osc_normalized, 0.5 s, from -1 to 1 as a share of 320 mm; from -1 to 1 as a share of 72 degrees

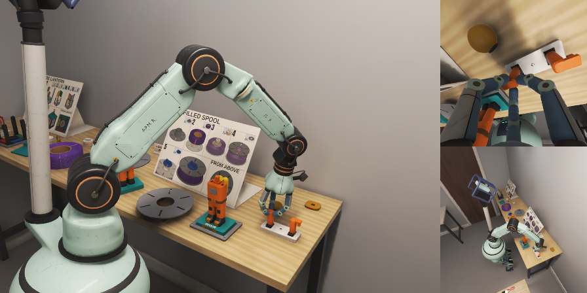R 462 -179 919, -4 16 -99, -75 -66 -8, 16, tips 0 -17 147, 12 7 147, -15 9 147. Base. Camera -342 -753 1550, 65 65 -39, 71 -70 1

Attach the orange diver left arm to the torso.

[-0.004, 0.002, 0.065, 0.000, 0.000, 0.000, 0.99, 0.000, 0.000, 0.000, 0.000, 0.000, 0.000, 0.000, 0.000, 0.000, 0.000, 0.000, 0.000]
